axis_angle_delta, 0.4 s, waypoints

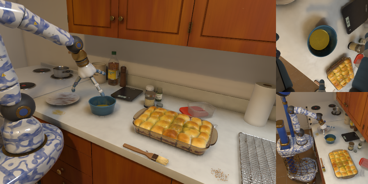R 404 -73 155, 39 -8 -92, 50 -82 28, 142, tips 0 -109 127, 96 55 129, -96 55 129. Camera -255 -658 486, 83 41 -37, 46 -88 7

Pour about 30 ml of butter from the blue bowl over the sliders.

position: 2.4 -0.9 -3.5; rotation: 0.23 0.97 -0.02 11.8; thumb: 0.0 0.0 -0.1; index: 0.0 0.0 0.0; middle: 0.0 0.0 0.0
